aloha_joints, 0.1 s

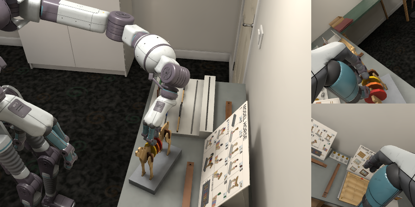R joints 79 78 -41 110 78 -86 28, 600 -478 533, 0 0 -100, 100 0 0, 119, tips 21 -14 152, 30 130 154, 6 130 155. L joints 80 22 -75 69 106 -70 -61, 734 -55 201, -3 -4 -100, 18 98 -5, 15, tips 21 -40 153, 34 -76 154, 9 -76 154. Torso joints 561. Base. Camera 1032 -919 1152, -24 72 -65, 95 30 -2
[1.402, 0.375, -1.311, 1.209, 1.847, -1.229, -1.057, 0.13, 0.021, -0.040, 0.153, 0.034, -0.076, 0.154, 0.009, -0.076, 0.154, 1.376, 1.356, -0.722, 1.917, 1.357, -1.504, 0.484, 1.00, 0.021, -0.014, 0.152, 0.030, 0.130, 0.154, 0.006, 0.130, 0.155, 0.561, 0.000, 0.000, 0.000]

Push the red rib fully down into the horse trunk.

[1.399, 0.369, -1.312, 1.202, 1.844, -1.226, -1.060, 0.13, 0.021, -0.040, 0.153, 0.034, -0.077, 0.155, 0.009, -0.076, 0.154, 1.376, 1.356, -0.722, 1.917, 1.357, -1.503, 0.484, 1.00, 0.021, -0.014, 0.152, 0.030, 0.130, 0.154, 0.006, 0.130, 0.155, 0.561, 0.000, 0.000, 0.000]
